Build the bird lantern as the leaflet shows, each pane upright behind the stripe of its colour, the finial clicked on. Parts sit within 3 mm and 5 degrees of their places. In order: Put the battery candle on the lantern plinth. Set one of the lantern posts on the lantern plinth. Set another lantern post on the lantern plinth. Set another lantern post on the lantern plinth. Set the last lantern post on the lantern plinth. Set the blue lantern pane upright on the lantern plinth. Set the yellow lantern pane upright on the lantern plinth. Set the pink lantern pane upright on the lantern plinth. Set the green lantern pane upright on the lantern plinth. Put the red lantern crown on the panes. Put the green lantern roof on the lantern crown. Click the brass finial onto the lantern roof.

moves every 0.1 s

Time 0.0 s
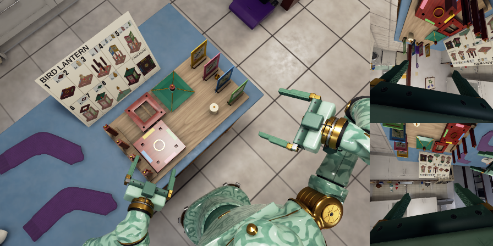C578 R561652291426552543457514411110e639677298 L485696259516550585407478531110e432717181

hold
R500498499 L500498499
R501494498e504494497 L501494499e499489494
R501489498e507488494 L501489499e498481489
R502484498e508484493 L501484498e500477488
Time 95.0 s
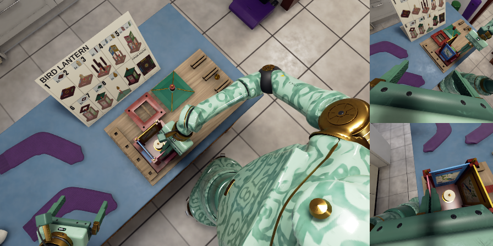C578 R488733271453578458432498573002e577693329 L437683231505577563600501490110e471660137

hold
hold
hold
R502496501
R503490503
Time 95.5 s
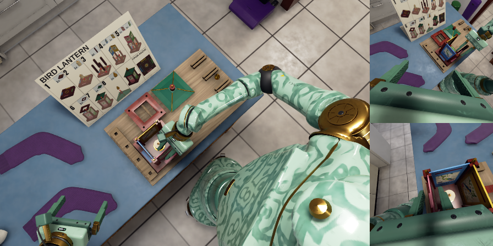C578 R488733271453578458432498573034e577692329 L437683231505577563600501490110e471660137

R506480505
R508468507
R509462508
R508461507
R514467512500500499500
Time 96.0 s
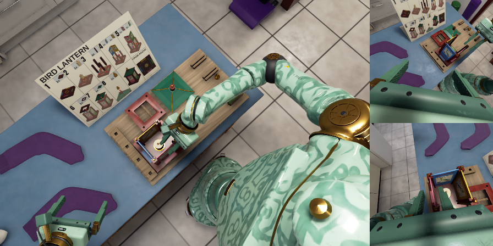C578 R491717275453578458432498573034e577685336 L437683231505577563600501490110e471660137

R525478521501500498500
R535487530501500498500
R540494534501499498500
R542498535502499498500
R542499536502500498500
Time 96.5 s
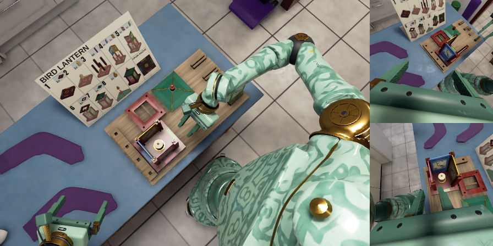C578 R509710291455580460432498573034e596674347 L437683231505577563600501490110e471660137

R542500536502500497500
R542501536
R543501536501499498500
R543500536502499497500
R542500536
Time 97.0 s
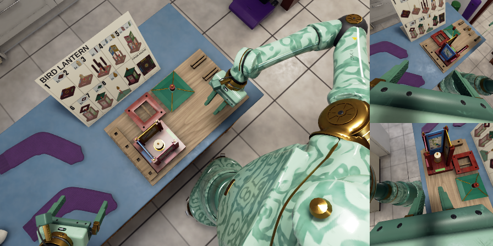C578 R532710311459583463431498573034e623656351 L437683231505577563600501490110e471660137

R542501536502500498500
R541501536502500497500
R541502536
R540509535501500498500
R538518532502499498500
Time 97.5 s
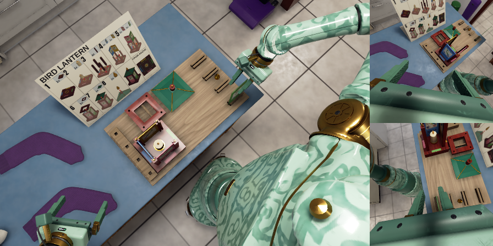C578 R554711330462586465431499573034e640632345 L437683231505577563600501490110e471660137

R531527526502499498500
R522534519
R513533511
R506526504
R502515501501500499500
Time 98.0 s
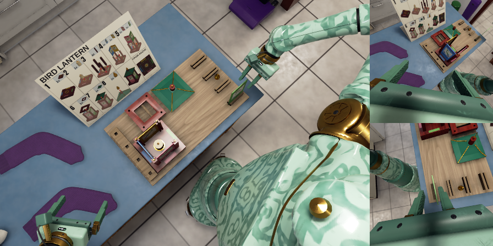C578 R565727339464587466431499572034e640634345 L437683231505577563600501490110e471660137

R501506500
hold
hold
hold
R499504498
R497508497
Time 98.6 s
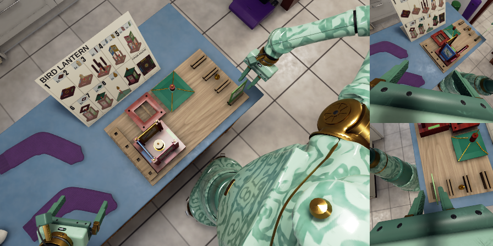C578 R565729339465587467430499572034e639636346 L437683231505577563600501490110e471660137

R496514496
R496518496
R496518495
R497516496
R497513497
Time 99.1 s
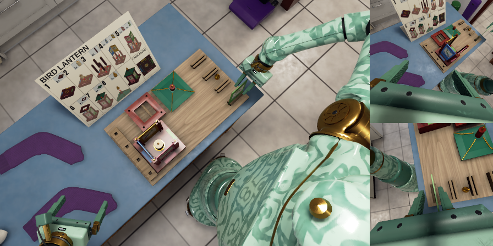C578 R563738337465587466430500572034e636643347 L437683231505577563600501490110e471660137

R498509498
R499504499
R500501499
hold
hold
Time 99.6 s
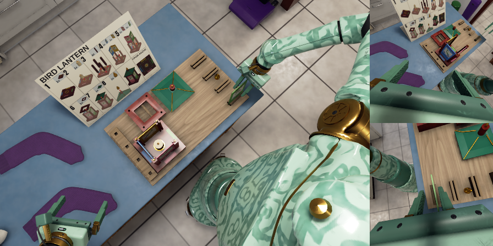C578 R562741336465587467430499572034e636645347 L437683231505577563600501490110e471660137

R500500500500500500466
hold
hold
hold
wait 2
R500493500
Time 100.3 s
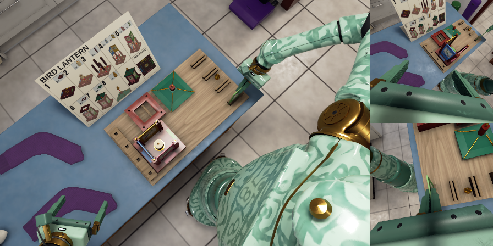C578 R562741336465587466430499572002e635645347 L437683231505577563600501490110e471660137

R500485500
R498475499500502500500
R495469496500504500500
R485468491500509500500
R475470486499514501500
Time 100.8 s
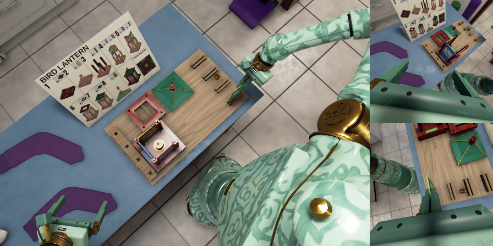C578 R559728335462588470436499577002e638638346 L437683231505577563600501490110e471660137

R469475483499517501500
R468480481500518500500
R468482481500519500500
R469482482499519500500
R469483482499519500500
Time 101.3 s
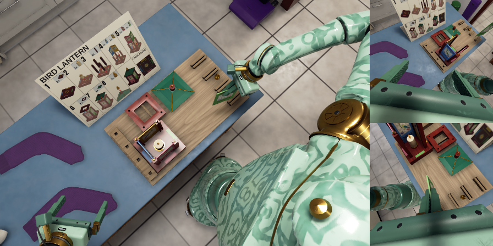C578 R542716325454587484465499594002e634645348 L437683231505577563600501490110e471660137

R468483483500520500500
R469483483500520501500
R469484482500519501500
R469484482500519500500
R470483482500519500500
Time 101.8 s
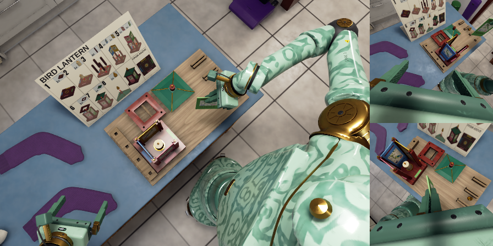C578 R525708315450587501500499600002e615664350 L437683231505577563600501490110e471660137

R470483483500519500500
R471483483500519500500
R471483482500520500500
R471483482500519500500
R471483482500519500500
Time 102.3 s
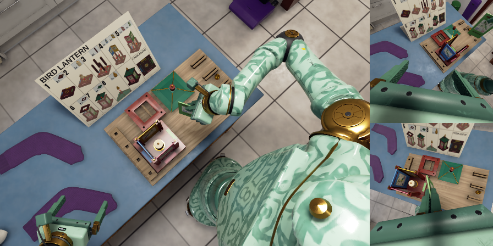C578 R510699306453586517532499595002e581671346 L437683231505577563600501490110e471660138

R471483482500519500500
R471484482500519500500
R472485482500519501500
R474488483500517501500
R478493485500515500500e465469482
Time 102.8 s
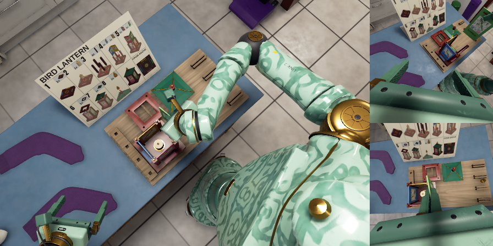C578 R492691296462586534565499576002e552658336 L437683231505577563600501490110e471660137

R485500490499511500500e478479487
R492505494499506501500
R497505497
hold
R501500500500500500500
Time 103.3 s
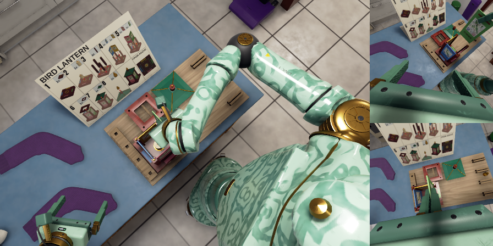C578 R488692293465586538573500568002e546653332 L437683231505577563600501490110e471660137

hold
R501500500
R501504500
R501509500
R501511500
R501510500
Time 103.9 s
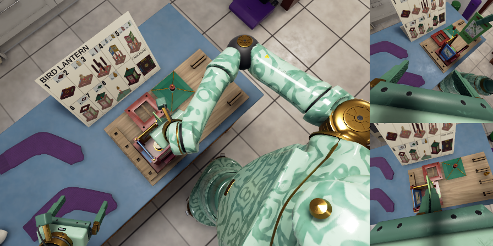C578 R488695293465586538573499568002e546655332 L437683231505577563600501490110e471660137

R501506500
hold
hold
hold
R499501500
R499504501499500499500
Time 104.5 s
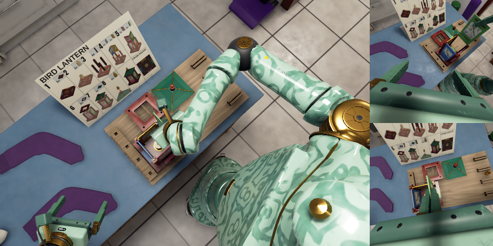C578 R488697293465586538573499568002e547657332 L437683231505577563600501490110e471660137

R499506500
R500507500
R501510500
R501515500
R501522500
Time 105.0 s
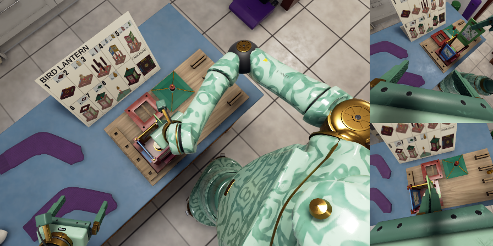C578 R488703293466587537573499568002e548661331 L437683231505577563600501490110e471660137

R500528500e507525495
R500532500
R501534499500500501500
R501533499
R501530499
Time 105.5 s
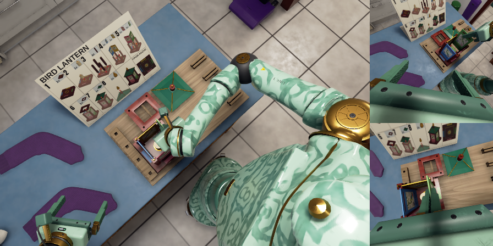C578 R488720293466586537573499568002e552674328 L437683231505577563600501490110e471660137

R500523500
R500516500
R501508500
hold
hold
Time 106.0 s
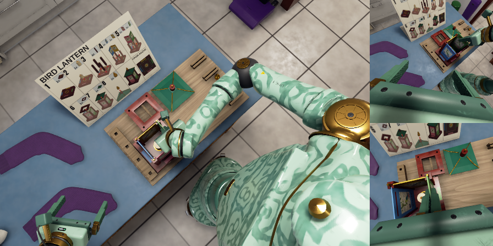C578 R488727293466586537573499568002e554677327 L437683231505577563600501490110e471660137

hold
R501503500
R501507500
R501510499
R501510499
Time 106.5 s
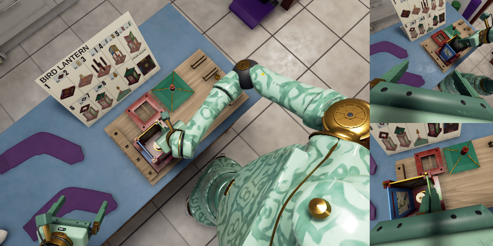C578 R488730293466586537573499568002e554679327 L437683231505577563600501490110e471660137

R501508500
R500505500
R500503500
hold
hold
R501500500500500500532
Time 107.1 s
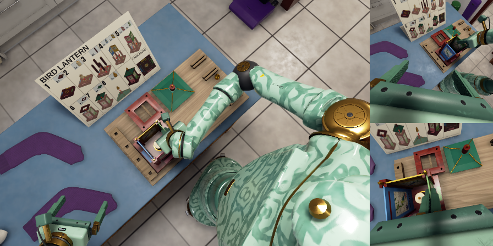C578 R488733293466586537573499568002e555680326 L437683231505577563600501490110e471660137

hold
R500500500
hold
R501496499
R503490498
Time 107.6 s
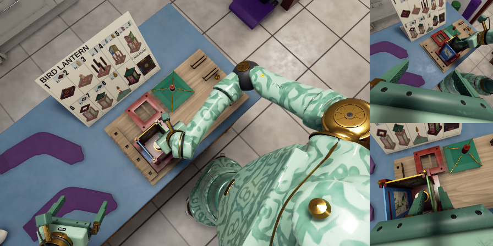C578 R488733293466586537573499568034e555680326 L437683231505577563600501490110e471660137

R504480496
R506470493
R506468494500500500518
R504474498500499499500
R502484506500496500500
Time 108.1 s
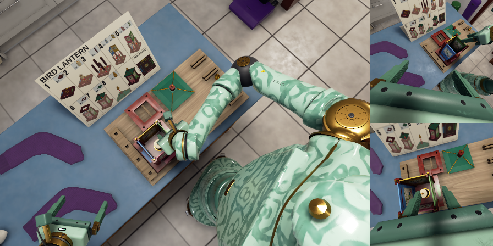C578 R491719291466586537573500569052e553675328 L437683231505577563600501490110e471660137

R501493514500491500500
R501499522500487501500e523494521
R502501527500483501500
R502502529500481502500
R502502529500481502500
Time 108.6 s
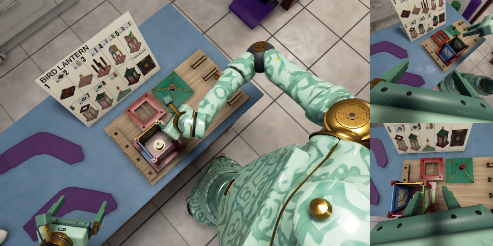C578 R491718302456586527552500585052e566672339 L437683231505577563600501490110e472660137

R500502528500481501500
R498502527500481501500
R496503525500481502500
R494502523500481502500
R492502521500481502500
